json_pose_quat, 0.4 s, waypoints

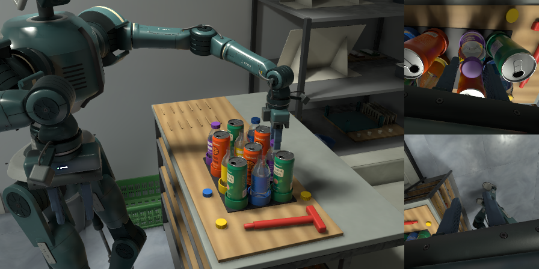R 361 -428 333, 0 0 -100, -85 -53 0, 36. L 607 224 169, 0 0 -100, 35 -93 0, 41. Base. Camera 744 -871 763, -29 84 -46, 95 32 -2
{"right": {"position": [0.361, -0.428, 0.333], "rotation": [0.002, -0.874, 0.486, -0.001], "gripper": 0.036}, "left": {"position": [0.607, 0.224, 0.169], "rotation": [0.002, -0.984, -0.180, -0.001], "gripper": 0.041}, "base": [0.000, 0.000, 0.000]}

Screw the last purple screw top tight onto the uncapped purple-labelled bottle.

{"right": {"position": [0.361, -0.428, 0.332]}, "left": {"rotation": [0.002, -0.798, -0.602, 0.000]}}
